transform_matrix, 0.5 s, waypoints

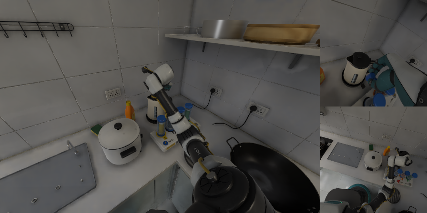R 512 -518 1122, 27 0 -96, 43 -89 12, 14, tips 14 31 124, 24 59 125, 7 60 126, -10 43 55, -22 42 51. Base. Head -45 34. Camera 72 -68 1466, 57 -59 -58, -71 -71 2
matrix: 0.860 0.435 0.266 0.512 0.451 -0.893 0.000 -0.518 0.238 0.120 -0.964 1.122; gripper: 0.014; thumb: 0.014 0.031 0.124; index: 0.024 0.059 0.125; middle: 0.007 0.060 0.126; ring: -0.010 0.043 0.055; little: -0.022 0.042 0.051
base: 0.000 0.000 0.000
head: -0.787 0.591

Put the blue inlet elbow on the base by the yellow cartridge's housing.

matrix: 0.932 0.315 0.178 0.400 0.350 -0.909 -0.224 -0.508 0.091 0.271 -0.958 1.073; gripper: 0.001; thumb: 0.016 0.048 0.119; index: 0.023 0.053 0.123; middle: 0.006 0.051 0.122
head: -0.786 0.592
